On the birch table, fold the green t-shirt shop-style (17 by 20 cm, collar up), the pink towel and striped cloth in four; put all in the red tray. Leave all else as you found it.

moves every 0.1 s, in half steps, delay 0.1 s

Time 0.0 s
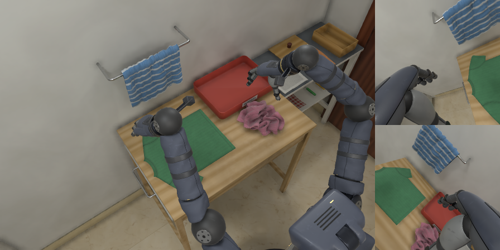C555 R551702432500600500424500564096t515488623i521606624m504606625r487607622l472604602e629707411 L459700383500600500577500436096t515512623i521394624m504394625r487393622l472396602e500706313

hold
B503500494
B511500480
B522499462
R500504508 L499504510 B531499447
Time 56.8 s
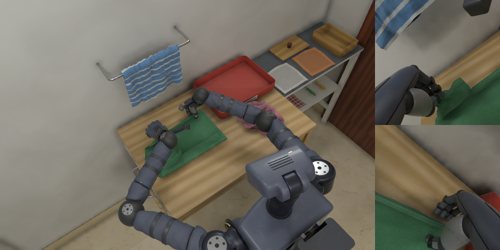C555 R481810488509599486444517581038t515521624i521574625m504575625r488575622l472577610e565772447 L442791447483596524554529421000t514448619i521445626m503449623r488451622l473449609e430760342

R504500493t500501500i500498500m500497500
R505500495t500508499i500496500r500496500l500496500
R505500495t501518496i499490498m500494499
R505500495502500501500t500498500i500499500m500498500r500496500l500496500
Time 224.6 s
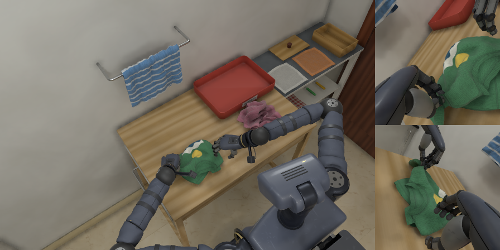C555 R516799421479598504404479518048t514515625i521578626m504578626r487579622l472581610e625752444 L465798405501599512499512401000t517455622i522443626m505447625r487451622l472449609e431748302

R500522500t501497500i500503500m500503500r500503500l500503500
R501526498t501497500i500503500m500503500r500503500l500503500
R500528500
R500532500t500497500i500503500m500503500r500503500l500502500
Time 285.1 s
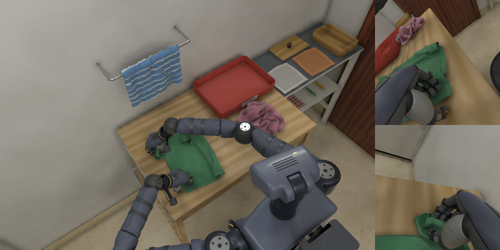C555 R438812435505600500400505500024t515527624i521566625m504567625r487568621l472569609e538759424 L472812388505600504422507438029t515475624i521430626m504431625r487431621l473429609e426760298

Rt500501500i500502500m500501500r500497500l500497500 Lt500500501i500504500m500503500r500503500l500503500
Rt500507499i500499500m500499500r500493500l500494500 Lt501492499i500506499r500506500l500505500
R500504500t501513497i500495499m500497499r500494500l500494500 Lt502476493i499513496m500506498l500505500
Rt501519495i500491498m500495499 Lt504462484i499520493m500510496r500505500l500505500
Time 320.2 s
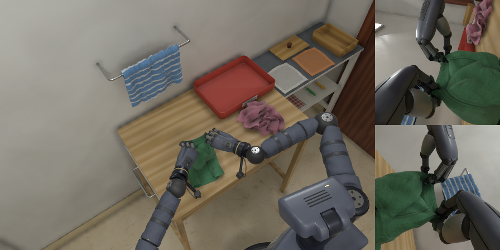C555 R503778433460556573415447494000t515548620i521560626m504560625r488552622l473555609e617755430 L475778419473556578434548442000t512452621i520441626m503441625r488448622l472446609e443766294

R485504533509500504500 L486504531509500504500
R489504528507500504500 L487506527507500504500
R490504524505500503500 L490504524508500502500
R491504520505500503500 L491504518506500502500
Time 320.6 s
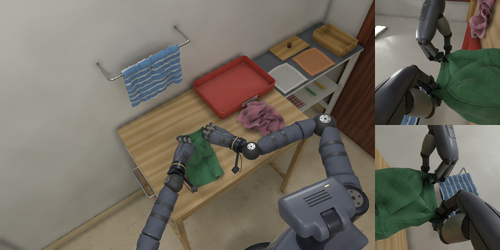C555 R500778440459551576417445491000t515548620i521560626m504560625r488552622l473555609e617758430 L472778426471551581433550445000t512452621i520441626m503441625r488448622l472446609e444769298

R495502513 L495502511
hold
hold
hold
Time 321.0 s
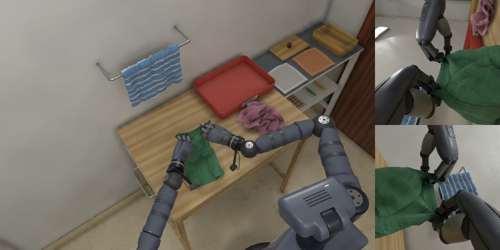C555 R499779442458549577417445490000t515548620i521560626m504560625r488552622l473555609e617759430 L472779428471549582433551446000t512452621i520441626m503441625r488448622l472446609e445770300

hold
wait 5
L501500498
R503504495502500501500e498494499 L502504492502500501500
R505508487 L505508487
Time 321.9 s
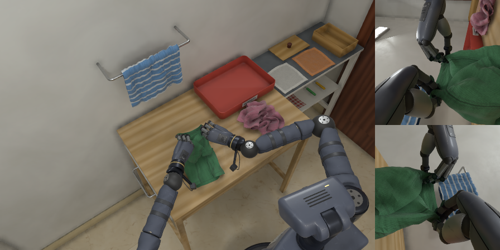C555 R499779442458548577417445490000t515548620i521560626m504560625r488552622l473555609e617759430 L472779427471549582433551446000t512452621i520441626m503441625r488448622l472446609e445771299

R507508481502500501500 L507512483501500502500
R510510478501500502500 L509510480503500503500
R513516474503500503500 L513516474
R514520471 L514518471502500501500
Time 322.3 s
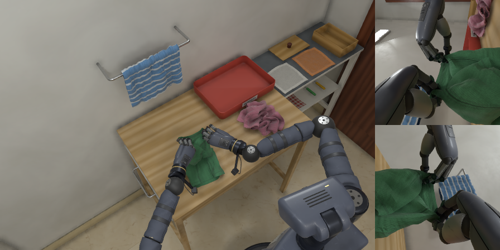C555 R501782436457546578418444488000t516548620i521560626m504560625r488552622l473555609e617761430 L474782422471547583432551447000t512452621i520441626m503441625r488448622l472446609e445776295

R514522469 L515522467502500501500
R517524465502500501500 L515524465502500501500
R518526461 L516526463
R518528461 L518528461
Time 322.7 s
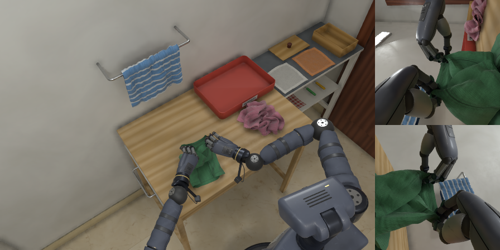C555 R504787430457545578418443488000t516548620i521560626m504560625r488552622l473555609e618766429 L477787415470546584432551448000t512452621i520441626m503441625r488448622l472446609e446783288

R518528461e497516497 L518528461
R518528463 L516526463
R515524467 L515524467
R514524471 L514524471
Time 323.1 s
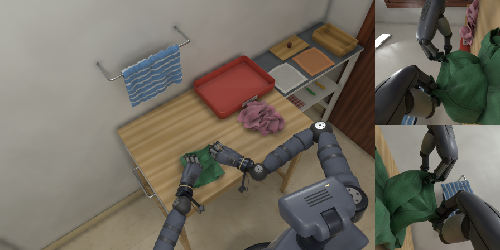C555 R508793421457545578418443488000t516548620i521560626m504560625r488552622l473555609e617770429 L481793407471546584432551448000t512452621i520441626m503441625r488448622l472446609e448788281

R510520476t505529482 L510520476
R509516480 L509516480
R509512482 L509512482
R508510486l500499500 L506510485
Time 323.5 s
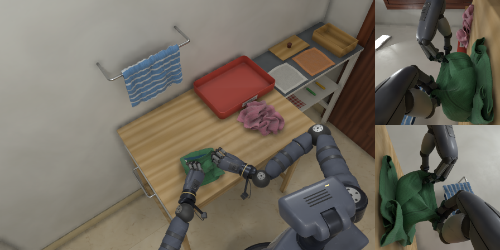C555 R510796417457545578418443488000t516548620i521561626m505560626r488552622l473555609e616774428 L482796403470546584432551448000t512452621i520441626m503441625r488448622l472446609e450791276

R504508493
L501504498
hold
L500500500
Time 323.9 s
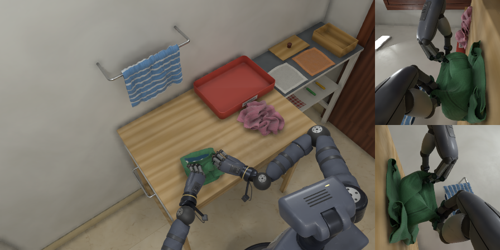C555 R510797416457545578418444488000t516549620i521561626m505560626r488552622l473554609e616775428 L483797402470546584432551448000t512452621i520441626m503441625r488448622l472446609e451792275

hold
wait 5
R502502499t504526484i499474488 L504502499t508471483i499524490m501512495
R506502500t504523487i499476490m500489495e500494500 L507502498t508475486i499521491m501511496
R507504498t502515493i499480493m500491496r500501500l499502500 L509504496t506482492i499517494m501509497r500499500l500498500
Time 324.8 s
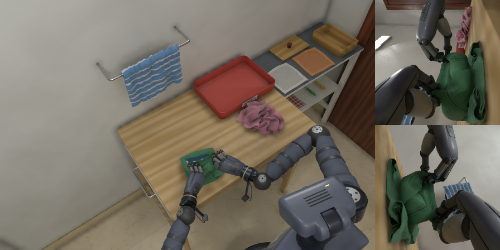C555 R511798416457545578418444488000t515549620i519561626m504560626r488552622l473554609e617775428 L483797401470546584432551448000t512453621i521441626m503441625r488448622l472446609e451792275

R507502498t501499501i501490497m500496499r500505500l499506500 L507504496t504499499i500507497m501503498r500495500l500494500
R507502498t501487504i503497499m500500499r500507500l500507500 L507504496t505512503i502500499m501500499r500493500
R507502498t500484504i502500499m500501499r500508500l500507500 L505500495t504514503i500499499m501499499r500493500l500494500
R507502496t499484503i501503499m500503499r500506500l500506500 L505500495t504516503i500496500m501496500r500494500l500494500
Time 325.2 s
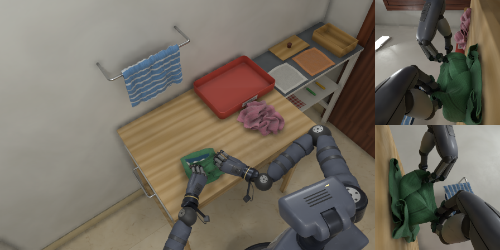C555 R512798415457545578418443488006t516538623i521559626m504559625r488559622l473561609e617775428 L485798401470546584432551448006t515462623i521441625m504441625r488441622l472440609e451793275

R507502496t499491501 L503500495t501510501i500495500r500495500l500494500
R505500495499500498500t500495500i500504500m500504500r500504500l500505500 L500502494i500495500m500495500r500495500l500494500
R505500495t500498500i499504501m500504501r500504500l500504500 L498500491498500499500t499502500i500496500r500496500
R507500496498500499500t500497500i499505500m500505500r500505500l500505500 L498500491t499503500i500496500m500496500r500495500l500495500
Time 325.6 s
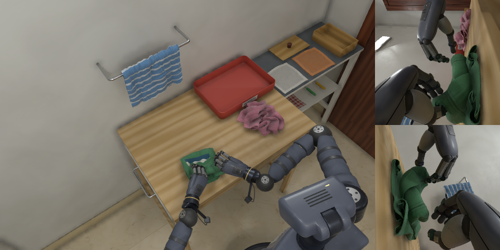C555 R513798415457546578418444488020t515529624i521564625m504564625r488564622l472567609e618775428 L485798399471546584432551448021t516472624i521435625m504435625r488435622l472433609e451793273

R508500494496500499500t500497500i500504500m500504500r500504500 L498500491497500497500t499503500i500496500m500496500r500496500l500496500
R508500494496500499500t500495500i500504500m500504500r500505500l500504500 L499500489497500497500t500504500i500496500m500496500r500496500l500495500
R510498494496500499500t500497500r500503500 L499498487496500499500t500503500i500496500m500496500r500497500
R515498491495500497500t500496500i500504500m500504500r500504500l500504500 L499498481494500498500t500504500i500496500m500496500r500496500l500496500
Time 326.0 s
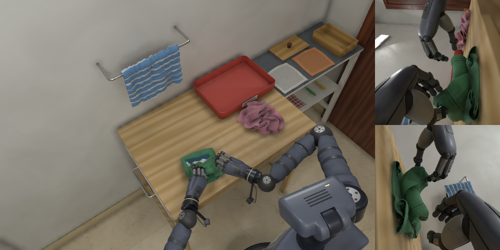C555 R515798413458549576417445490030t515524624i521569626m504569625r488570622l472572609e619775428 L485798396471549582433550446031t515476624i521430625m504430625r488430622l472427609e451791271

R518496486493500496500t500497500l500503500 L500496477493500496500t500504500i500496500m500496500r500496500l500497500
R519496484493500496500t500495500i500504500m500504500r500504500l500505500 L500496475493498494500t500504500i500496500m500496500r500496500l500496500
R521496483491500496500t500497500i500503500m500503500l500503500 L501494473491498494500t500504500i500497500m500497500r500496500l500496500
R523494483489500495500t500496500i500504500m500504500r500504500l500504500 L499494471489498493500t500504500i500497500m500497500
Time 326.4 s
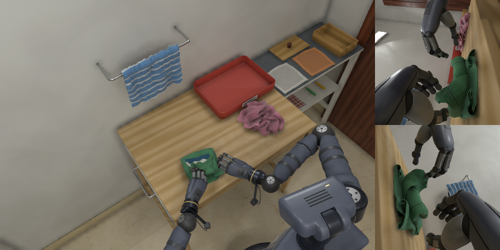C555 R519798410459554574416446493038t515520624i521573626m504573625r487574622l472576609e621774428 L485798392472554579435550443039t515480624i521426625m504426625r487425622l472423610e449786267

R522492485487500495500e510484503 L499492473489498493500t500504500i500497500m500497500r500497500l500497500
R520492487487500495500t500496500i500503500m500503500r500503500l500503500e509478504 L496494476487498493500
R517490490487502495500i500503500m500503500r500503500l500503500e509482504 L491492481487498493500t500503500i500497500m500497500r500497500l500497500
R514490493486502492500t501497500 L488490484488498491500
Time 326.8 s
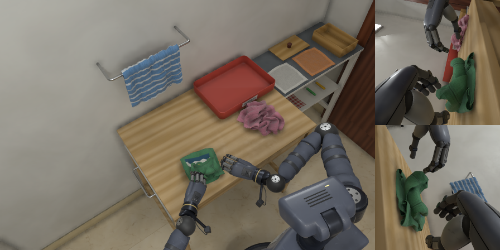C555 R524796407462563567414450499046t514516624i521578626m504578625r487578622l472580609e624771429 L483796386475563573439548437047t515484624i521422625m504422625r487422622l472420610e448778263

R514490495486500492500t501497500i500503500m500503500r500503500l500503500 L489488487486498490500t500502500i500498500m500498500r500497500l501498500
R515486500485500494500 L487486486484498490500
R516484502483500493500t500498500i500502500m500502500r500502500l500502500 L487486486484498490500t500502500i500498500m500498500l500498500
R517482507482500491500 L487484488482498489500
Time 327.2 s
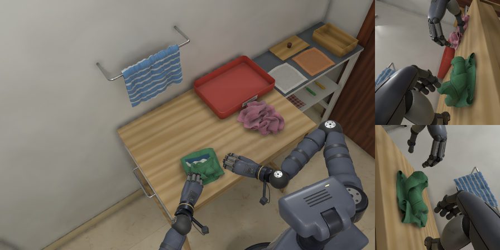C555 R527794406465572561411454504051t515514624i521580626m504580625r487580622l472583609e627766429 L481794383478572566443545432050t514486624i521421625m504420625r487420622l473418610e447771261

R517482507480500491500t500498500i500501500m500501500r500501500l500501500 L486482490482498489500t501502500i500498500m500498500r500499500l500498500
R518480511480500491500i500501500m500501500r500501500 L486480490480496489500
R517478513480500491500i500501500m500501500r500501500l500501500 L486478490478496488500m500499500r500498500
R516476517478500490500i500501500r500501500 L488476491478496488500t500501500
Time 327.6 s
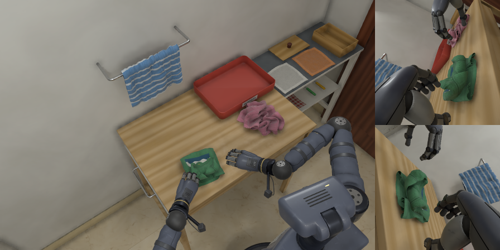C555 R531790408471583547408462511054t515512624i521581626m504581625r487582622l472584609e634760428 L478790380484583553449538423054t515487624i521419625m504419625r487418622l473416610e446766262

R514478516478500490500 L487476493480498489500
R510486511486500492500e520474495 L493486496487498493500e497494510
R503494503e509484498 Le499492504
L501500498498500499500
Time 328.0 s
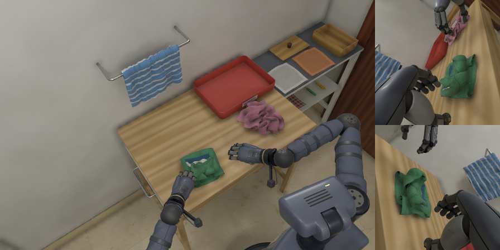C555 R533787410475588540407467514054t515512624i521581626m504581625r487582622l472584609e639754427 L477788379487588546451535420054t515488624i521419625m504418625r487418622l473416610e445764264

hold
hold
R493496494496502501500 L503498505497498497500i500499500
R487492488489506501500t500499500i500501500m500501500r500501500l500501500 L506492510494496492500t500501500m500499500l500499500
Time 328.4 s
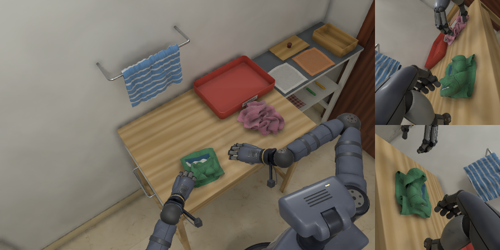C555 R532787409475589539407467515054t515512624i521581626m504581625r487582622l472584609e638754428 L477787379487589545452534419054t515488624i521419625m504418625r487418622l473416610e445763264

R480490489485508500500 L507490514490496489500
R478490490486508498500i500501500m500501500r500501500 L506490516488496491500t500501500i500499500m500499500r500499500
R478490490486508498500t500499500m500501500 L508488519488496491500t500501500m500499500
R475488491484510500500t500498500i500501500m500502500r500501500l500501500 L509488521487496488500t500502500i500498500m500498500r500498500l500499500
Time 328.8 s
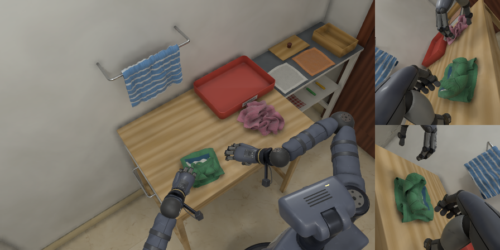C555 R527785406478593530408470525056t515511624i521582626m504583625r487583622l472585609e631753429 L479785383493593536457530415057t515489624i521417625m504417625r487417622l472415610e443763271

R473490493482510499500m500501500 L508488525485496488500
R469490498480510499500t500498500i500502500m500502500r500502500l500502500 L509490527485494488500t500502500i500498500m500498500r500498500l500498500
R468492504480510497500i500502500 L508492531485494488500
R467494508481510495500t500498500i500503500m500503500r500503500l500502500 L506496533482494489500t500503500i500497500m500498500r500497500l500498500
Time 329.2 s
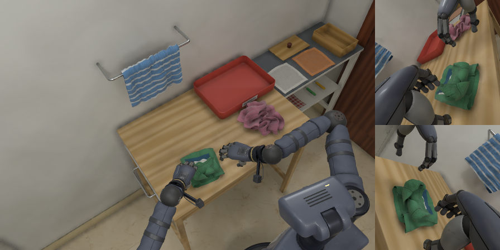C555 R522784406480596519410475534060t515509624i521584626m504584625r487585622l472587609e623752430 L481783387500597526462524411060t515491624i521416625m504415625r487415622l472413610e442763282

R466496512481510493500t500498500 L505496536482496491500t500502500i500498500
R466496518483508493500t500497500i500503500m500503500r500503500l501500500 L502498538483496493500t500503500i500497500m500497500r500497500l500497499
R466500526486506492500t500497500l501501500e473492499 L497500543486496496500
R466504535488504491500t500496500i500504500m500504500r500504500l500504499e473494499 L494506546490498499500t500504500i500497500m500496500r500497500l500497499
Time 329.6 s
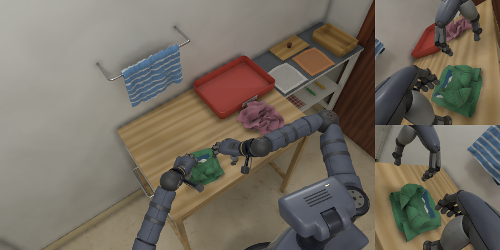C555 R515783409486599507411485543066t515507624i521587626m504587625r487588622l473589609e616750430 L481783395505599514466514407066t515493624i521413625m504413625r487412622l472411609e443762295

R468518552492502490500t500496500e480500499 L484516554491500502500i500497500r500497500l500496499
R473530563494500490500t500496500i500504500m500504500r500504500l500503499 L474528559491500504500t500503500i500497500m500497500r500497500e511496559
R480538559496500491500m500502500l500502499 L474538553488500505500t500503500i500497500m500498500r500498500l500497499
R486540544496500491500 L477534540490500506500t500502500
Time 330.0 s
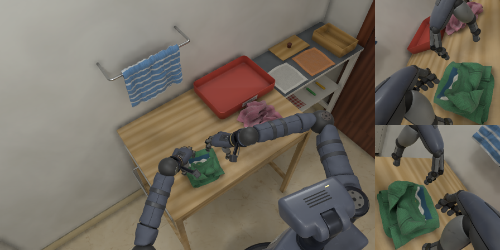C555 R509789421494600502410494544074t515502625i521591626m504592625r487592622l472593608e612752430 L477788407503600506466506406073t515497624i521409625m504409625r487409622l473408608e446761307

R494542521496500491500 L489538520491500504500
R497538505498500491500 L496536507493500504500
R498536499498500493500 L499534502493500504500
R498536499498500493500 L502532501493500502500
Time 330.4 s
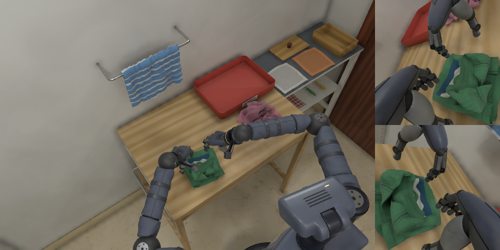C555 R509798423501600499410502544075t515502625i521592626m504592625r487592622l473591609e609755429 L475797409500600499466499406075t515498624i521408625m504409625r487408622l472406608e447763312

R499534502498500493500 L502530501493500502500
R500530500497500495500 L502528499493500502500
R504518493499500498500 L504516493
R506506485 L505506487
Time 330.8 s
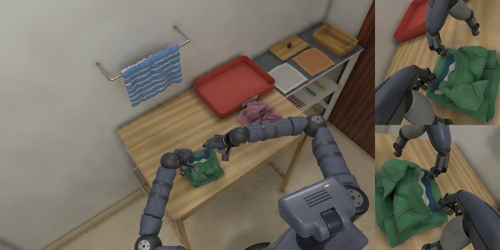C555 R509803423504600497410505544075t515502625i521592626m504592625r487592622l473591609e608758429 L476802409498600495466495406075t515498624i521408625m504409625r487408622l472406608e448765313

R507498481 L507498483
R509498480 L509498480
R509498480 L510498478
R510498476 L510498476
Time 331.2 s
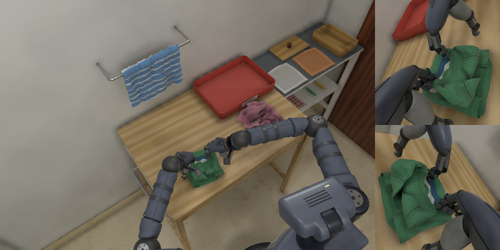C555 R511803418504600498410505544075t515502625i521592626m504592625r487592622l473591609e609758429 L478801404498600495466495406075t515498624i521408625m504409625r487408622l472406608e447765310

R511498472 L511498472
R514496471 L514496469
R514490469e502486499 L515488467
R515482467 L515480467
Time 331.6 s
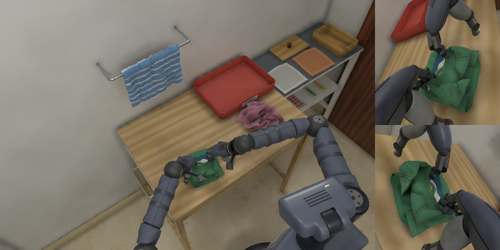C555 R513802412504600498410505544075t515502625i521592626m504592625r487592622l473591609e610757430 L480800397498600495466495406075t515498624i521408625m504409625r487408622l472406608e445765305

R515478465 L515476465
R516478463 L516480461
R517486459 L517490459500500500500e493488465
R519496458 L518500457502500501500
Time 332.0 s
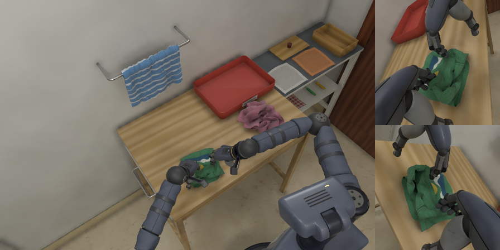C555 R516798405504600498410505544075t515502625i521592626m504592625r487592622l473591609e610754429 L483797390498600496466495406075t515498624i521408625m504409625r487408622l472406608e444762298

R519504459501500502500 L519506459502500499500
R516508463 L518512463
R513514468 L514518471
R511520474 L510524478
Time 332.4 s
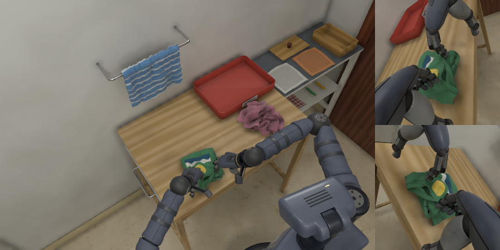C555 R520800396503600499410503544075t515502625i521592626m504592625r487592622l473591609e610755429 L487800382499600497466497406075t515498624i521408625m504409625r487408622l472406608e443763291

R509524482 L507528483
R508526486 L506528485
R505524487 L505524487
R505518489 L504520491
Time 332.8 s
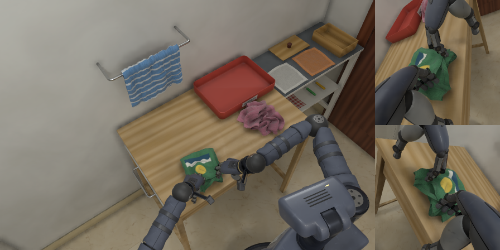C555 R521805393503600499410504544075t515502625i521592626m504592625r487592622l473591609e609758429 L488805379499600497466496406075t515498624i521408625m504409625r487408622l472406608e443765288

R504514493 L504516493
R503514495 L504514493
R501510496
R501504498
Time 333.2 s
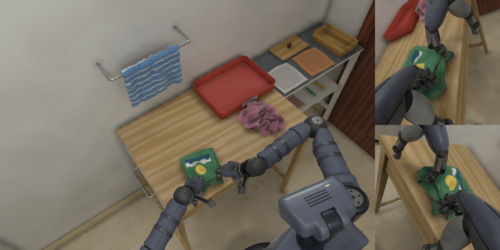C555 R522808392503600499410503544075t515502625i521592626m504592625r487592622l473591609e609759429 L489807378499600497466496406075t515498624i521408625m504409625r487408622l472406608e443766287

hold
L500500500
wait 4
L500500500
R500494500500498500500i500499500 L498494499t500499500i500501500l500501500
R501482502 L498482499502502501500
R501470502501496502500t500502500m500499500r500495500l500498501e508480502 L496470501502504499500t500497500i500502500m500501500r500506500l500506501
